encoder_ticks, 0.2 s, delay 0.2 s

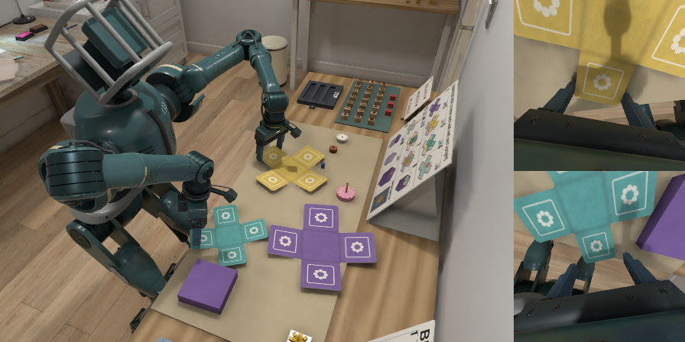R joints 135 26 -130 129 -56 61 44, 292 -122 62, -13 -8 -99, 54 -84 0, 83. L joints 117 66 -122 125 -81 86 30, 337 292 27, -14 7 -99, -41 -91 -1, 83. Torso joints 262. Base. Camera 724 -663 837, -31 69 -66, 92 39 -3
3587,2344,572,3519,1406,2746,2550,83,3383,2803,656,3467,1127,3027,2388,83,262,0,0,2048

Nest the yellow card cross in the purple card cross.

3587,2344,572,3519,1406,2746,2550,83,3413,2807,683,3465,1164,3068,2384,80,262,0,0,2048
